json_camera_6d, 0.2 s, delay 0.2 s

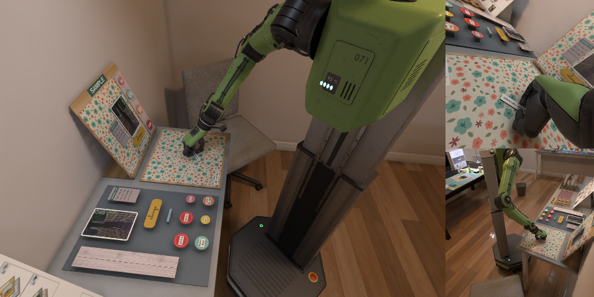R -126 29 1063, -5 72 69, -85 33 -40, 3, tips 17 34 106, 18 60 107, 7 43 74, -10 40 66. Base. Camera 761, 4 -72 -69
{"arm": {"position": [-0.126, 0.029, 1.063], "rotation": [0.520, 0.607, -0.600, -0.853, 0.332, -0.404], "gripper": 0.003, "thumb": [0.017, 0.034, 0.106], "index": [0.018, 0.060, 0.107], "middle": [0.007, 0.043, 0.074], "ring": [-0.010, 0.040, 0.066]}, "base": [0.000, 0.000, 0.000]}

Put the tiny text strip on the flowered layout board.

{"arm": {"position": [-0.123, 0.029, 1.066], "rotation": [0.520, 0.609, -0.599, -0.853, 0.336, -0.399], "gripper": 0.000, "thumb": [0.017, 0.036, 0.105], "index": [0.019, 0.057, 0.106], "middle": [0.007, 0.044, 0.070], "ring": [-0.010, 0.040, 0.062]}, "base": [0.000, 0.000, 0.000]}
